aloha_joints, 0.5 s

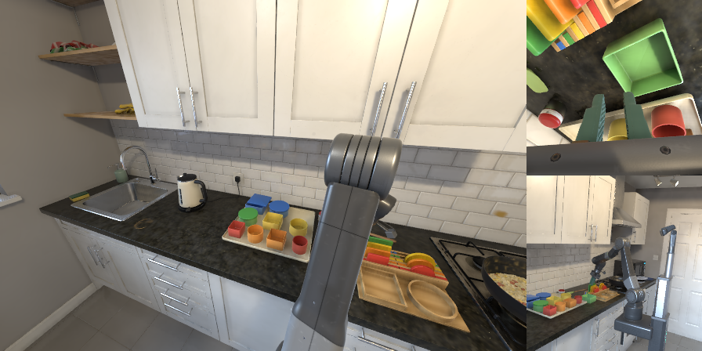R joints 19 32 82 20 54 88, 568 -171 164, 30 19 -93, -86 47 -18, 20. Torso joints 524. Base. Camera -79 24 691, 88 25 -40, 27 -96 0
[0.324, 0.557, 1.431, 0.347, 0.945, 1.544, 0.18, 0.524, 0.000, 0.000, 0.000]

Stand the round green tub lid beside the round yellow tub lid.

[-0.075, 0.576, 1.386, 0.020, 1.162, 1.404, 0.18, 0.524, 0.000, 0.000, 0.000]
